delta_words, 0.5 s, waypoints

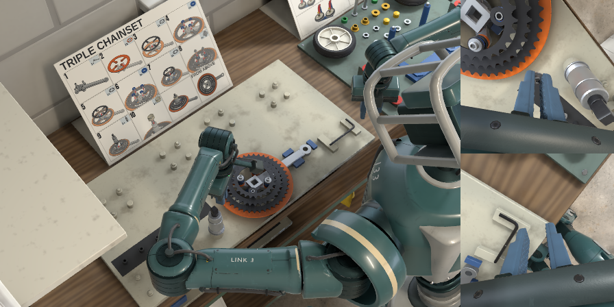R 306 1270 1030, 0 100 1, 100 0 -8, 23. L -71 1264 785, 0 100 -1, -32 -1 -95, 9. Base. Camera 1347, -3 81 58, 100 4 0

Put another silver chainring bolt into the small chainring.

R right 0 L right 68 up 2 away 32 ccw 56 close 9 B500500500
